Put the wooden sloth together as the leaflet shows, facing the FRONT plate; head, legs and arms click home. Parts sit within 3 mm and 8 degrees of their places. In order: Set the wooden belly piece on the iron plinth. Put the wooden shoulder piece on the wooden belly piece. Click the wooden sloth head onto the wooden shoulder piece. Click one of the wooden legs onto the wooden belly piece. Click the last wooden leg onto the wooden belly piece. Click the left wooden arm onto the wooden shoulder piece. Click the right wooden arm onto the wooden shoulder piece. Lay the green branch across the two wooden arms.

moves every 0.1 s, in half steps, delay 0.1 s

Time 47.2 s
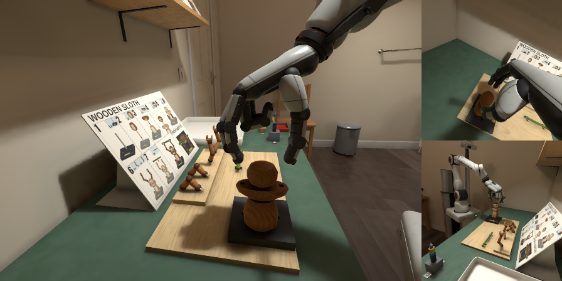C521 R521542334495597476401499517071t521520677i533612678m509613678r486558589l470555583e640458292

R500496503500502500500t500503500i500497500m500497500r500499504
R495482509502510501500t500509500i500492500m500491500
R488468521502522504500t500512500i500488500m500487500
R476472542502538504500t500501500i500499500m500499500
R465490562503548505500t501510498i500495499m500495498r500500498l500500498
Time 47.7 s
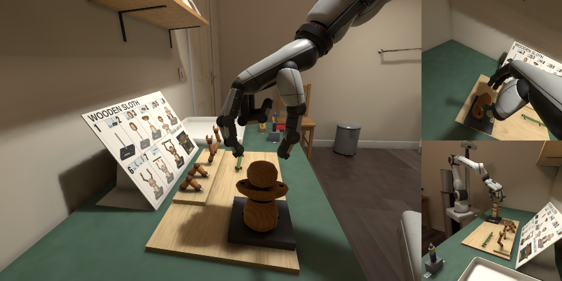C521 R518537338491597477404498528051t521530677i533602678m509602678r486557593l470555585e642458292

R459506565503548505500t500501500i500497500m500497500r500500501l500501500
R463514558503544505500t500503500r500500501l500500501
R467518553505542507500t500503500i500498500m500498500r500500501l500500501
R469520547506538505500t500499500i500499500m500499500
R473522542506534505500t500503499i500497499m500497499
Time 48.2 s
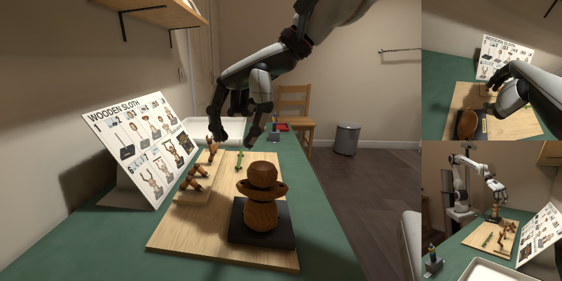C521 R508540354479597485425494565043t522534676i533599678m509599678r486557594l470555585e636456298

R475522539505532504500t501515497i499492498m500492497r500500496l501501497
R475522539505532504500t500499500i500501500m500501500r499500500l501500500
R475522539505532504500t500495501r500500501
R474524538505534504500t499492502r500500502
R473526542505536504500
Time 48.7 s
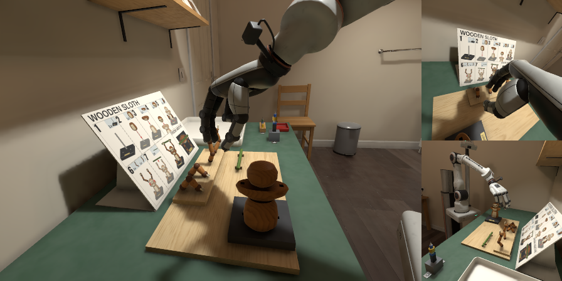C521 R500546366473596495448490585042t522535676i533599678m509598677r486557593l470556585e626454304

R468532549503540505500
R461536556503546505500
R459542559506552505500
R456554562508558506500
R459560559506558505500
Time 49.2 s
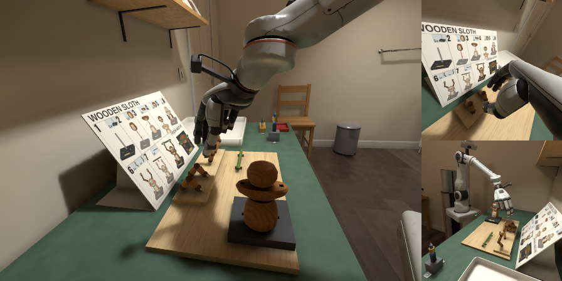C521 R489555381470595510488486598044t521534676i533599678m509599678r486557594l470555585e602455313

R471554541505546504500
R488542518505530504500
R498526506503516503500
R500514503502508501500
hold
